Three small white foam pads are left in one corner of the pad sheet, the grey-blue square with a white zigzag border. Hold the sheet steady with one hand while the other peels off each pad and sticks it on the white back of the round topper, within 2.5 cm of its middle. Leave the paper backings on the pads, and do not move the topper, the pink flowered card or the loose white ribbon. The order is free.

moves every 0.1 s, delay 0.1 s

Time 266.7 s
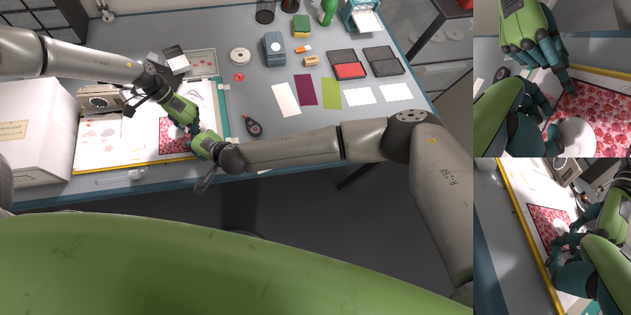C566 R468670324496598517425486565000t532578594i529610621m506540564r490538559l478537555e566589296 L454670346500600500411500545004t517467606i518439608m506456574r490459566l478460559e391562320

hold
hold
hold
Ri500498501
hold
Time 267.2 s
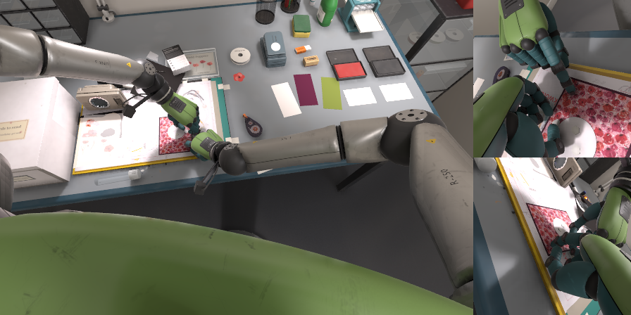C566 R468670324496598517425486565000t532578594i529610621m506540564r490538559l478537555e566589296 L454670346500600500411500545004t517467606i518439608m506456574r490460566l479461560e391562320

hold
hold
Ri500499500
hold
hold
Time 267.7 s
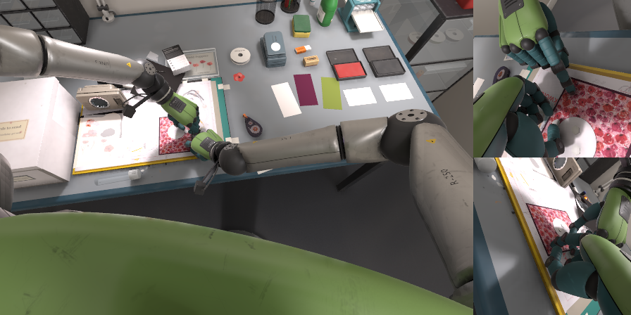C566 R468670324496598517425485565000t532578594i529610621m506540564r490538559l478537555e566589296 L454670346500600500411500545004t517467606i518439608m506456574r490460566l479461560e391562320

hold
hold
hold
hold
hold
